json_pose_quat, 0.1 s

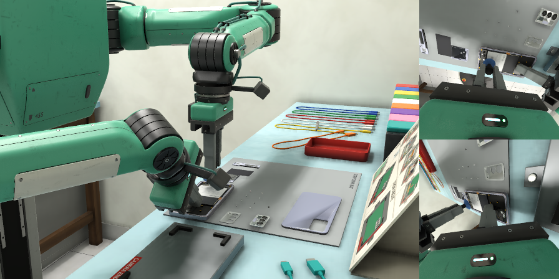R 484 -91 20, -2 72 -70, 1 -70 -72, 0. L 480 1 61, 0 0 -100, 5 -100 0, 18. Base. Camera 807 -786 337, -38 89 -26, 92 39 0
{"right": {"position": [0.484, -0.091, 0.020], "rotation": [0.389, -0.921, -0.008, 0.005], "gripper": 0.000}, "left": {"position": [0.480, 0.001, 0.061], "rotation": [0.000, -1.000, -0.025, 0.001], "gripper": 0.018}, "base": [0.000, 0.000, 0.000]}

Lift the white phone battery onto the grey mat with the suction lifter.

{"right": {"position": [0.484, -0.092, 0.014], "rotation": [0.384, -0.923, -0.008, 0.006]}, "left": {"position": [0.480, 0.000, 0.056], "rotation": [0.000, -1.000, -0.029, 0.002], "gripper": 0.000}}
